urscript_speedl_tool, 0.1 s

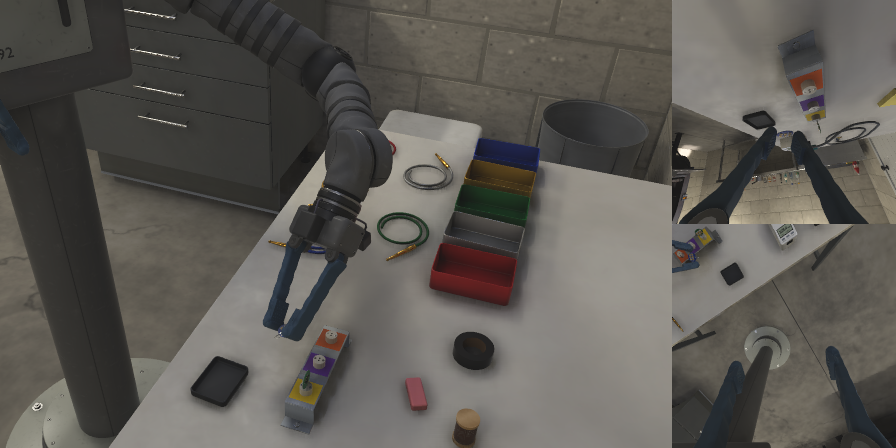R -413 416 660, 0 100 0, -65 0 -76, 124. L -48 660 666, -38 68 -62, 68 -25 -69, 24. Camera 744, 2 59 81, 100 -3 0

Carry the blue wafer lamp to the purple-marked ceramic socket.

speedl(in_tool([0.000, 0.000, 0.000, 0.00, 0.00, 0.00]), a=5) # right
rq_move(0) # right
speedl(in_tool([0.077, 0.084, 0.020, -0.04, 0.00, -0.02]), a=5) # left
rq_move(208) # left
